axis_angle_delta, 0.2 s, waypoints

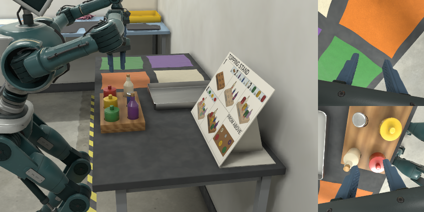R 362 -23 984, 0 1 -100, -87 -48 0, 45. L 403 435 1001, 5 -4 -100, -94 -34 -3, 45. Base. Camera 304 -1444 1448, 15 90 -41, 99 -16 1

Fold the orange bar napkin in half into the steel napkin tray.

right position: 0.8 -1.0 0.0; rotation: -0.04 0.04 -1.00 9.0
left position: 0.3 -0.3 -0.5; rotation: 0.13 0.10 -0.99 6.1
base: 0.0 0.0 0.0
